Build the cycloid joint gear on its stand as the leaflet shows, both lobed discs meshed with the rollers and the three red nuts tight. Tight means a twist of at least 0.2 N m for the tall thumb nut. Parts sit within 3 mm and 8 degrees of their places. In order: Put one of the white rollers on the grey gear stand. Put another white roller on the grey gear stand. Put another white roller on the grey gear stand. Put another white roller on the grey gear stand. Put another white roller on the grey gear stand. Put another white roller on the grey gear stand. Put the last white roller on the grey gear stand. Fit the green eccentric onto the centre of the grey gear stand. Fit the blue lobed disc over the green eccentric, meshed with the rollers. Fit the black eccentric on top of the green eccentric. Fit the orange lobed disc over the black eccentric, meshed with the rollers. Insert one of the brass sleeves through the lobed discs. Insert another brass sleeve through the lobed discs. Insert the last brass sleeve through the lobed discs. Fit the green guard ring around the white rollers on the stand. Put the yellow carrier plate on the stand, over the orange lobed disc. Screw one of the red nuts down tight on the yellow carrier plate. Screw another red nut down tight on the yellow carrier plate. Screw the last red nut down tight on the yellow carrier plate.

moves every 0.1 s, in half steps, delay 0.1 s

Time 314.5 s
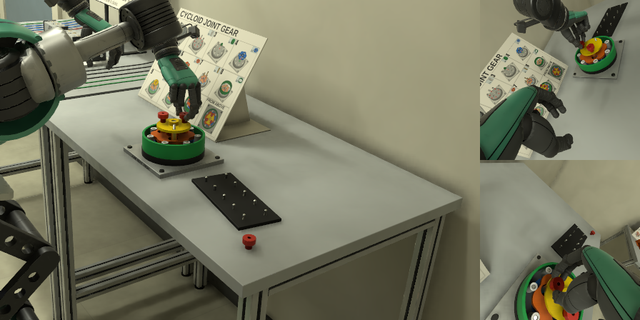C524 R479627596501600502560501420016t508531624i524560625m507565625r490541558l479541552e464563534 L417613639500600500400500509036t515479625i524428626m506428625r490460566l479461559e310578636

R497498496500554500500t515534485m498482491r500501499l500501499
R502496498500544500500t516533485i496482493m498484493r500501499
R502498500500524500500
Rt519534485i496481492m500486494
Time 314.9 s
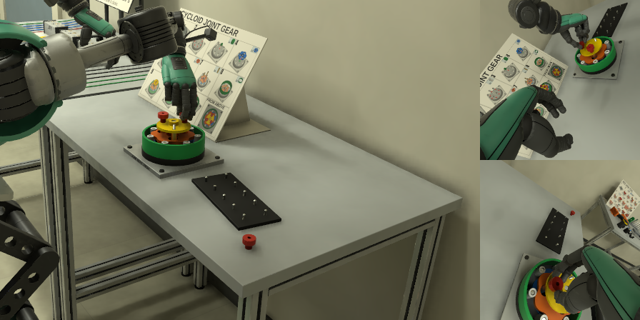C524 R478627595501600501530501405013t506533623i525561626m505561624r490542556l478542551e462569538 L417613638501600500400501509036t515479625i524428626m506428625r490460566l479461559e310578636

hold
hold
Rt512519494i498488496m500493497
Rt500502500i501498500m499500500
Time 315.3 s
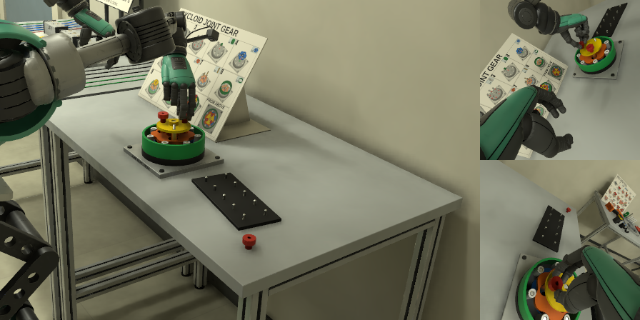C524 R478627595501600501529501404013t508533623i523563626m505559624r490542556l478542551e462569538 L417613638501600500400501509036t515479625i524428626m506428625r490460566l479461559e310578636

Rt499499500i501500500m499502500
Rt499499499i501500499m500503500
Rt501499499i501501499m500503500
Rt501498500i500502500m500503500
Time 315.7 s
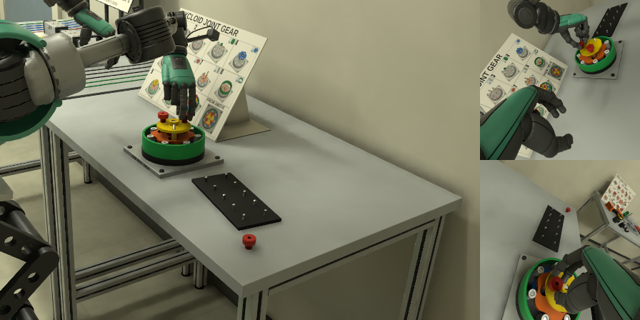C524 R478627595501600501528501404018t505530623i525564626m504562624r490542556l478542551e462569538 L417613639501600500400501509036t515479625i524428626m506428625r490460566l479461559e311578636

Rt504492500i499507500m501509500r500498502l500499501
Rt508489501i499508500m501513501r500498506l500499503
Rt507492501i499506500m502508501l500499503
Rt505498501m501501501l501498506
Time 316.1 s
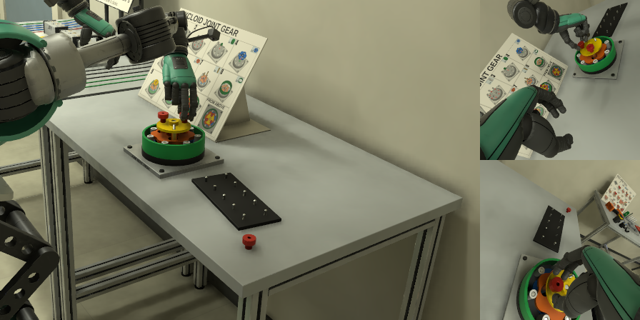C524 R479627596501600501529501404036t511521624i525571625m505573625r490540560l478541553e462568538 L417613639500600500400501509036t515479625i524428626m506428625r490460566l479461559e311578636

Rr500500502
Rr500500502l500500503
Rr500500502l500500502
Rr500500502
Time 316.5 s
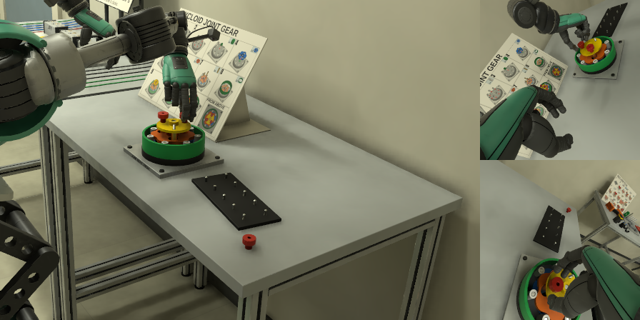C524 R479627596501600501529501404036t514521624i524572626m506572626r490540564l478539559e462568538 L417613639501600500400501509036t515479625i524428626m506428625r490460566l479461559e310578636

Rr500500502
R500500498500490500500t501502500i500498500m500498500r500500502
R498500498500468500500t501507499i499496499m500496499r500501500l501500499
R498498500500438500500t501502500i500498500m500498500r500500501l501500500
R498498500500410500500t500499500m500501500e528460457
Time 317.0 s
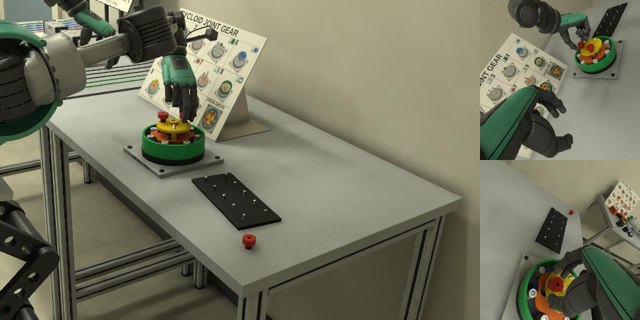C524 R478627595501600501542501409030t515525624i524570625m506570625r490541565l479539559e465566535 L417613639500600500400501509036t515479625i524428626m506428625r490460566l479461559e310578636

R498500498500390500500i500501500l500500501
R497500496500382500500
R497500496500402500500
R500498498500446500500
